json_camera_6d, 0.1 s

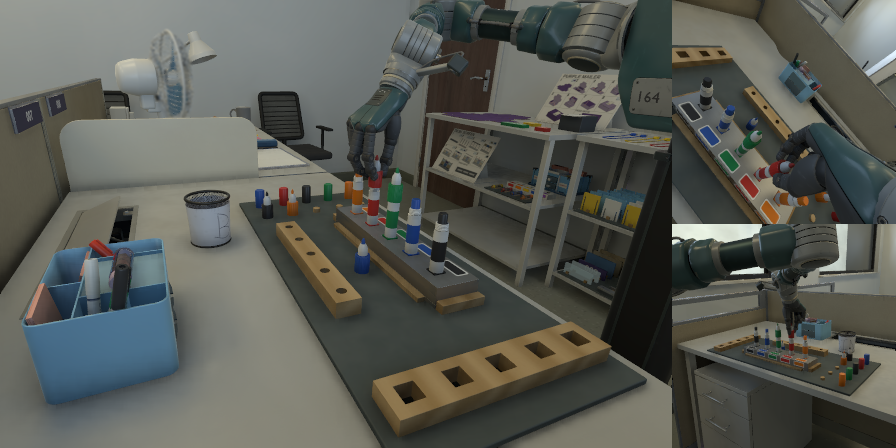R 73 -93 692, 3 92 40, -76 28 -58, 16, tips 13 33 126, 22 63 124, 3 64 123, -10 40 66, -21 39 59. Base. Camera 304, 3 -93 -36
{"arm": {"position": [0.073, -0.093, 0.692], "rotation": [0.646, 0.291, -0.706, -0.763, 0.278, -0.584], "gripper": 0.016, "thumb": [0.013, 0.033, 0.126], "index": [0.022, 0.063, 0.124], "middle": [0.003, 0.064, 0.123], "ring": [-0.010, 0.040, 0.066], "little": [-0.021, 0.039, 0.059]}, "base": [0.000, 0.000, 0.000]}

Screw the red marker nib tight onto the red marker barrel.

{"arm": {"position": [0.073, -0.088, 0.694], "rotation": [0.548, 0.314, -0.775, -0.836, 0.241, -0.494], "gripper": 0.001, "thumb": [0.014, 0.048, 0.122], "index": [0.021, 0.057, 0.122], "middle": [0.004, 0.057, 0.120], "ring": [-0.010, 0.040, 0.065], "little": [-0.021, 0.039, 0.059]}, "base": [0.000, 0.000, 0.000]}
